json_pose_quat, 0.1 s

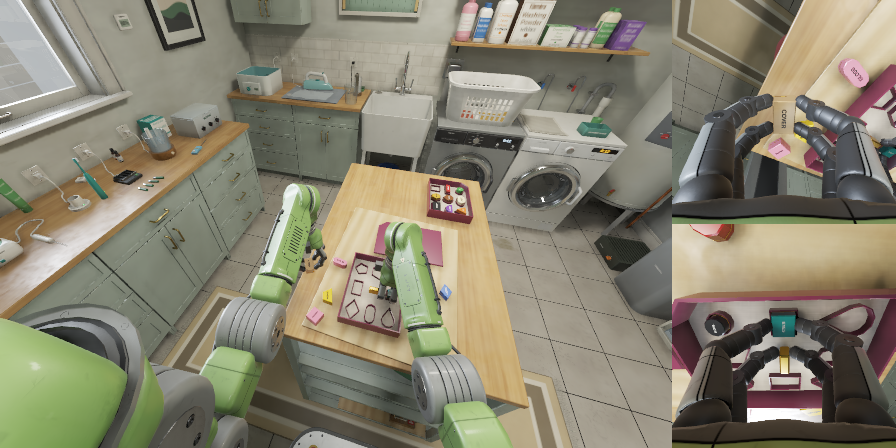R 532 -27 42, 1 2 -100, -100 0 -1, 22, tips 18 -19 146, 18 19 146, -18 14 145, -18 -14 145. L 531 229 104, 0 0 -100, 47 -88 0, 22, tips 18 19 146, 18 -19 146, -18 -19 146, -18 19 146. Base. Head 15 45. Camera 85 24 747, 69 18 -70, 26 -97 1
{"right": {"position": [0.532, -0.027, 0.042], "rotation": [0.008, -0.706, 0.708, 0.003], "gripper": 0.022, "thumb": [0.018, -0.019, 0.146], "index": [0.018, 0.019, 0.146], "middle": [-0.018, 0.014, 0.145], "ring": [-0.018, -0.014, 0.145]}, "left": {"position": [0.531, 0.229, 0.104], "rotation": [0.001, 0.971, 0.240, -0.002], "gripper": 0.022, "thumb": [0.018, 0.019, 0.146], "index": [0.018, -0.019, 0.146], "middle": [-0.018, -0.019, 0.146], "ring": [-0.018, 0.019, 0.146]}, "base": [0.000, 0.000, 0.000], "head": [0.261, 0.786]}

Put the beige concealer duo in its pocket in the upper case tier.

{"right": {"gripper": 0.007, "thumb": [0.018, -0.018, 0.146], "index": [0.018, 0.018, 0.146], "middle": [-0.018, 0.013, 0.145]}, "left": {"gripper": 0.008, "thumb": [0.018, 0.016, 0.145], "index": [0.018, -0.013, 0.145], "middle": [-0.018, -0.013, 0.145], "ring": [-0.018, 0.013, 0.145]}}
